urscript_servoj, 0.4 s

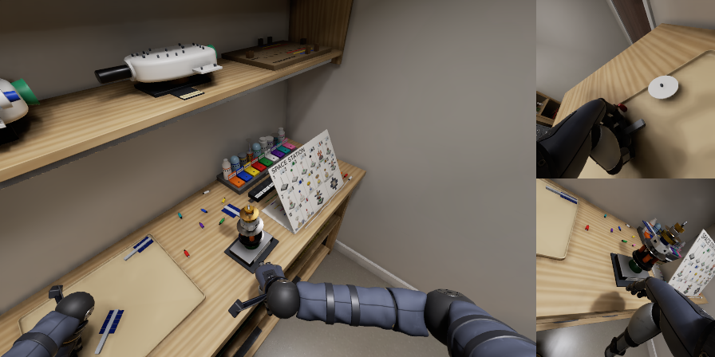R joints 39 25 -86 106 5 -73 74, 420 -1 82, 0 0 -100, 97 25 0, 96, tips 15 -12 123, 21 106 124, 4 106 125, -13 107 122, -28 104 102. L joints -5 46 -15 81 22 -97 149, 287 542 -1, 5 6 -100, 77 -64 0, 2, tips 18 -34 106, 19 -57 107, 7 -45 63, -10 -42 56, -22 -40 51. Torso joints 875. Base. Head -2 41. Camera 134 -3 775, 76 -3 -65, -3 -100 0
servoj([0.6761, 0.4303, -1.4982, 1.8461, 0.0906, -1.2660, 1.2854]) # right
rq_move(0) # right
set_thumb([0.015, -0.012, 0.123]) # right
set_index([0.021, 0.106, 0.124]) # right
set_middle([0.004, 0.106, 0.125]) # right
set_ring([-0.013, 0.107, 0.122]) # right
set_little([-0.028, 0.104, 0.102]) # right
servoj([-0.0940, 0.7999, -0.2565, 1.4157, 0.3886, -1.6956, 2.6032]) # left
rq_move(250) # left
set_thumb([0.018, -0.034, 0.106]) # left
set_index([0.019, -0.057, 0.107]) # left
set_middle([0.007, -0.045, 0.063]) # left
set_ring([-0.010, -0.042, 0.056]) # left
set_little([-0.022, -0.040, 0.051]) # left
set_torso([0.875])
set_base([0.000, 0.000, 0.0000])
set_head([-0.0343, 0.7103])

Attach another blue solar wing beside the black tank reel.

servoj([0.6757, 0.4312, -1.4980, 1.8458, 0.0901, -1.2646, 1.2857]) # right
servoj([-0.1159, 0.8446, -0.2453, 1.5245, 0.4274, -1.7650, 2.6208]) # left
rq_move(255) # left
set_thumb([0.018, -0.036, 0.105]) # left
set_index([0.020, -0.052, 0.105]) # left
set_middle([0.007, -0.046, 0.062]) # left
set_little([-0.021, -0.041, 0.051]) # left
set_base([0.000, 0.000, 0.0004])
